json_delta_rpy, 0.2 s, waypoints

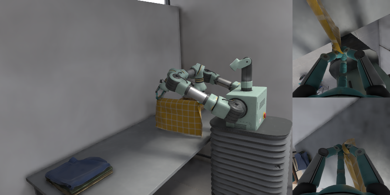R 712 3 1066, 53 22 -82, -67 -48 -56, 0, tips 0 -6 148, 7 8 148, -5 1 148. L 332 1 1068, 1 -11 -99, 8 -99 11, 2, tips 0 8 149, -7 -6 143, -10 3 145. Base. Camera -322 1380 1492, 63 -74 -24, -77 -63 -8

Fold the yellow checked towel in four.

{"right": {"position": {"x": 0.5, "y": -0.4, "z": -17.4}, "rotation": {"roll": -1.2, "pitch": -0.5, "yaw": 1.1}, "grip": 0.40, "thumb": {"thumb_x": 0.0, "thumb_y": 35.3, "thumb_z": -28.5}, "index": {"index_x": -41.2, "index_y": -27.6, "index_z": -45.1}, "middle": {"middle_x": 40.6, "middle_y": -21.3, "middle_z": -45.4}}, "left": {"position": {"x": -0.2, "y": 2.0, "z": -15.2}, "rotation": {"roll": 0.5, "pitch": 0.1, "yaw": -0.4}, "grip": 0.37, "thumb": {"thumb_x": 0.0, "thumb_y": -37.3, "thumb_z": -29.4}, "index": {"index_x": -25.7, "index_y": 25.5, "index_z": -35.5}, "middle": {"middle_x": 41.9, "middle_y": 15.9, "middle_z": -38.4}}, "base": {"forward": 0.4, "left": -0.3, "turn_left": 0.0}}
